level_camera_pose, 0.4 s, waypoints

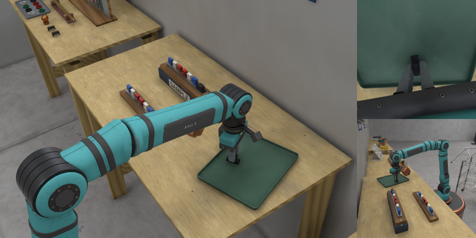R 103 916 884, 0 100 0, -50 0 -86, 15. Base. Camera 1827, -5 64 76, 100 8 0
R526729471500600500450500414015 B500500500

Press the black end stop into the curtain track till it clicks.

R525724472500600500449500414000
